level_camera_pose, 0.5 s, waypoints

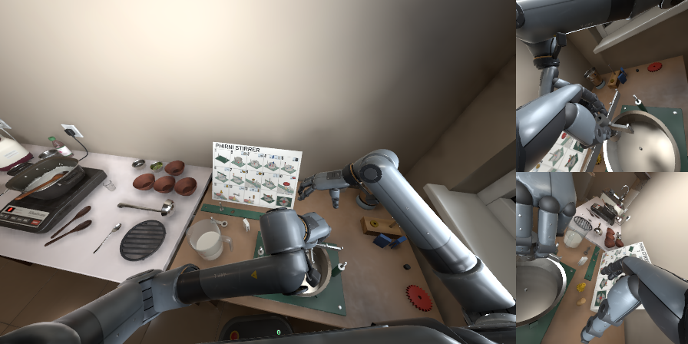R 208 497 345, -1 100 1, -94 -1 35, 96, tips 17 -13 122, 29 106 123, 6 107 125, -18 107 121. L 150 489 195, 6 100 3, -83 7 -55, 21, tips 17 -32 123, 26 -69 124, 6 -70 124, -14 -43 56. Base. Head -4 46. Camera 755, 0 72 70, 100 0 0
R552624336499600501406499535096t500500500i500500500m500500500r500500500 L537622299506600503417507445021t500500500i500500500m500500500r500500500 B500500500 E500500

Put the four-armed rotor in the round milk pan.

R552635336 L538633299506600503417507445006t501484495i499509498m500511496
